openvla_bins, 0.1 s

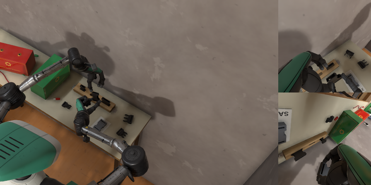R -218 41 1803, 61 -50 61, -78 -24 58, 23, tips 14 18 125, 15 68 126, 7 44 65, -10 42 57, -22 41 52. L -209 -26 1776, -3 86 51, -63 38 -67, 42, tips 15 -18 124, 23 -75 125, 7 -75 125, -10 -40 66, -21 -39 60. Camera 2455, 9 -57 -82

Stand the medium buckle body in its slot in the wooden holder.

128 128 128 128 128 128 20 128 128 128 128 128 128 128 128 128 128 128 128 128 128 128 128 128 128 128 128 128 113 128 128 128 128 128 128 128 128 128 128 128 128 128 128 128
